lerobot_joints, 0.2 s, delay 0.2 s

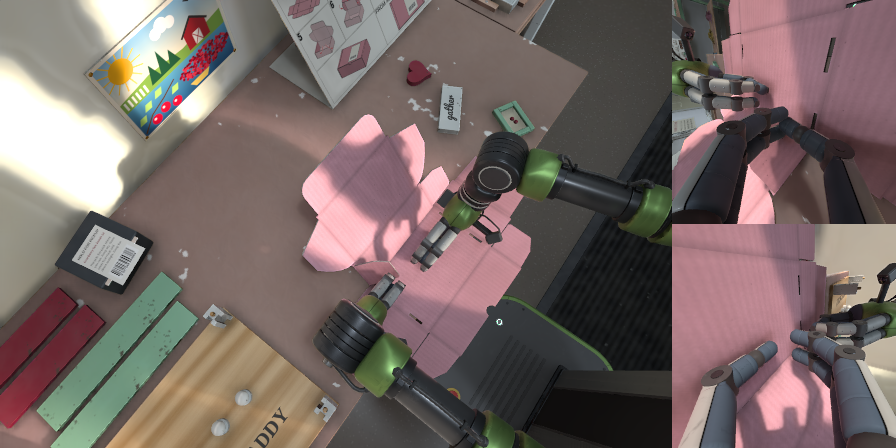R joints -13 -4 90 16 -80 -76, 446 4 30, 6 83 -55, 3 55 83, 14, tips 0 -16 145, 12 15 146, -12 16 147. L joints -1 -1 91 10 -89 -91, 463 89 40, -2 -77 -64, 2 64 -77, 0, tips 0 3 143, 12 -4 146, -12 -4 146. Torso joints 693. Base. Camera 440 242 826, 22 -23 -95, -79 -61 -3
{"right_j1.pos": -12.6, "right_j2.pos": -4.0, "right_j3.pos": 89.7, "right_j4.pos": 15.9, "right_j5.pos": -80.2, "right_j6.pos": -75.7, "right_grip.pos": 11, "right_thumb_x.pos": 0.0, "right_thumb_y.pos": -15.8, "right_thumb_z.pos": 144.9, "right_index_x.pos": 11.5, "right_index_y.pos": 15.2, "right_index_z.pos": 146.5, "right_middle_x.pos": -11.5, "right_middle_y.pos": 15.5, "right_middle_z.pos": 146.7, "left_j1.pos": -1.1, "left_j2.pos": -1.0, "left_j3.pos": 91.0, "left_j4.pos": 10.0, "left_j5.pos": -89.2, "left_j6.pos": -90.7, "left_grip.pos": 0, "left_thumb_x.pos": 0.0, "left_thumb_y.pos": 3.5, "left_thumb_z.pos": 142.9, "left_index_x.pos": 11.5, "left_index_y.pos": -4.2, "left_index_z.pos": 145.9, "left_middle_x.pos": -11.5, "left_middle_y.pos": -4.3, "left_middle_z.pos": 145.9, "t1.pos": 692.9, "forward.pos": 0.0, "left.pos": 0.0, "turn_left.pos": 0.0}

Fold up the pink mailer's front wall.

{"right_j1.pos": -11.3, "right_j2.pos": -3.9, "right_j3.pos": 87.5, "right_j4.pos": 18.7, "right_j5.pos": -78.5, "right_j6.pos": -78.1, "right_grip.pos": 20, "right_thumb_x.pos": 0.0, "right_thumb_y.pos": -26.5, "right_thumb_z.pos": 147.0, "right_index_x.pos": 11.5, "right_index_y.pos": 15.5, "right_index_z.pos": 146.6, "right_middle_x.pos": -11.5, "right_middle_y.pos": 15.8, "right_middle_z.pos": 146.7, "left_j1.pos": 1.7, "left_j2.pos": -2.9, "left_j3.pos": 94.1, "left_j4.pos": 10.0, "left_j5.pos": -91.0, "left_j6.pos": -93.2, "left_grip.pos": 0, "left_thumb_x.pos": 0.0, "left_thumb_y.pos": 4.2, "left_thumb_z.pos": 143.4, "left_index_x.pos": 11.5, "left_index_y.pos": -5.0, "left_index_z.pos": 146.2, "left_middle_x.pos": -11.5, "left_middle_y.pos": -5.0, "left_middle_z.pos": 146.2, "t1.pos": 692.0, "forward.pos": 0.0, "left.pos": -0.1, "turn_left.pos": 0.0}
